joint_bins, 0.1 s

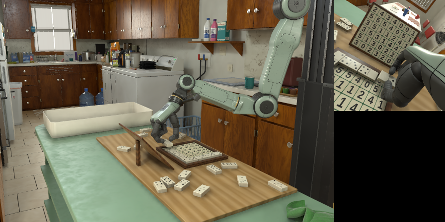R joints 14 6 105 24 -82 -25, 579 -12 50, -5 14 -99, 96 29 -1, 11, tips 23 35 129, 24 75 131, 8 54 75, -14 51 67. Torso joints 722. Camera 816 1125 446, -20 -95 -22, -98 21 0

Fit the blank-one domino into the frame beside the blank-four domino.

130 129 126 132 127 124 0 127 128 128 128 128 128 128 128 128 128 128 128 128
